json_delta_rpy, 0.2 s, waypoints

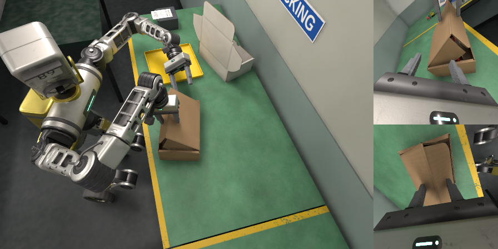R 423 -31 163, 21 1 -98, -98 -6 -21, 51. L 448 150 152, 35 -87 -36, -76 -4 -65, 70. Base. Camera 537 -459 881, -6 50 -86, 99 12 1

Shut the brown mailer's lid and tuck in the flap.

{"right": {"position": {"x": -6.3, "y": -1.0, "z": -20.8}, "rotation": {"roll": 0.7, "pitch": -8.3, "yaw": 0.1}}, "left": {"position": {"x": 0.3, "y": 0.0, "z": -0.1}}}
